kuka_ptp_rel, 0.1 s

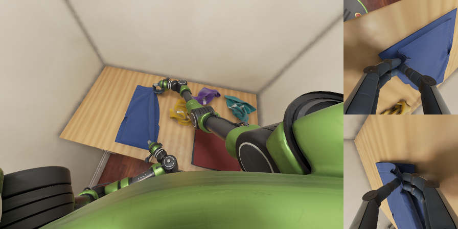R joints -3 31 40 96 -60 72, 712 -11 862, 31 64 -70, -35 -61 -71, 1, tips 0 -8 145, 12 10 146, -12 10 146. L joints -77 -21 111 -70 -108 -78, 291 71 863, 46 23 -86, 69 52 51, 0, tips 0 4 145, 12 -8 146, -12 -9 146. Torso joints 678. Base. Head -12 64. Camera 94 -13 1662, 43 -9 -90, -21 -98 0

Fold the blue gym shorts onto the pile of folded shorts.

R: GRIP(0.0)
L: PTP_REL {A1 0.13, A2 0.01, A3 -0.11, A4 0.02, A5 0.16, A6 0.05}
